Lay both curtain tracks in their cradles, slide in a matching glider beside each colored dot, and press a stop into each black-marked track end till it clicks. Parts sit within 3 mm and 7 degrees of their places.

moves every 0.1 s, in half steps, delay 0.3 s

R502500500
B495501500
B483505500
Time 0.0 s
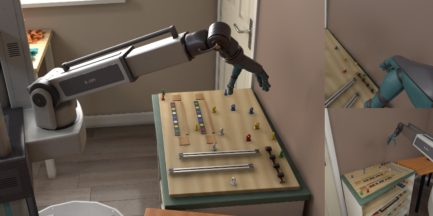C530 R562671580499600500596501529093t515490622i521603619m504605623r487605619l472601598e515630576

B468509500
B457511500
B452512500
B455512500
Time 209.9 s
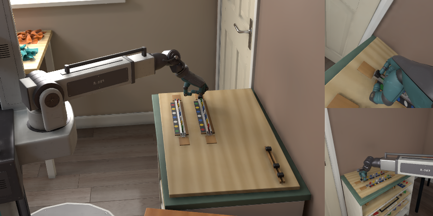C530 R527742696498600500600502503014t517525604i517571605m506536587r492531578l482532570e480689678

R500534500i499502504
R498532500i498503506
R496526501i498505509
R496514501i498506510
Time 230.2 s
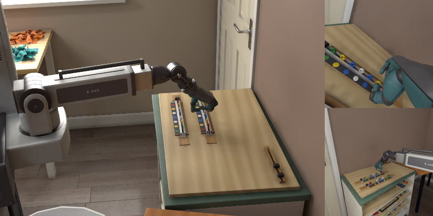C530 R535734646499600503600500506014t517525604i518570606m506536586r491531578l481532570e483684634

R568502403498500500500
R569500405
R567500405498500498500
R567500405
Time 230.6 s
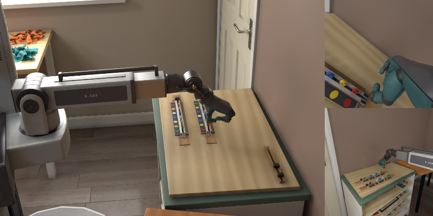C530 R549734625500600503600500505014t517525604i518570606m506536586r491531578l481532570e497684617

R567502405
R567504405498500500500
R567508405
R567510405
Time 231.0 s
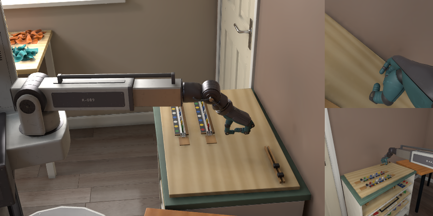C530 R564734603500600502600500506014t517525604i518570606m506536586r491531578l481532570e512684599

R565512407498500498500
R556512418
R546512434
R533508456
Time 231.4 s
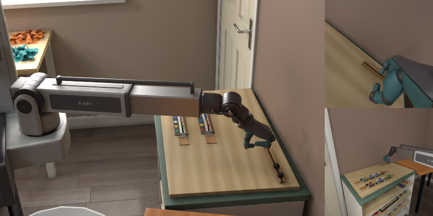C530 R579736582499600501600501506014t517525604i518570606m506536586r491531578l481532570e527685581

R521504471
hold
R502498498
hold
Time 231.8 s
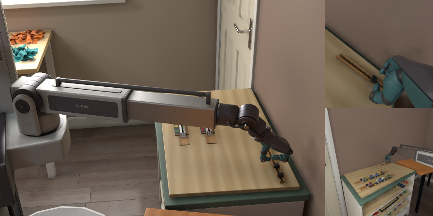C530 R589739567500600501600500506014t517525604i518570606m506536586r491531578l481532570e538687568

hold
hold
hold
R500500502
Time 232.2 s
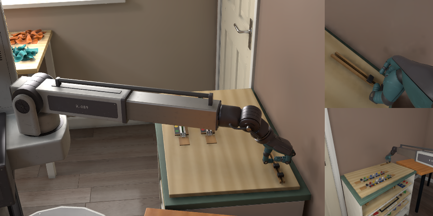C530 R590739565500600501600500506014t517525604i518570606m506536586r491531578l481532570e539687566

R499500504
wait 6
R501508506
R501516510498500500500
R502526514
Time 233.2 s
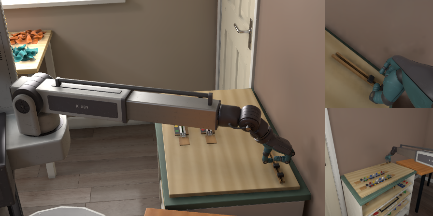C530 R590739566500600501600500506014t517525604i518570606m506536586r491531578l481532570e539687567

R502532514t500501500i500498499
R501530508t500505500i500494499
R500522502
hold
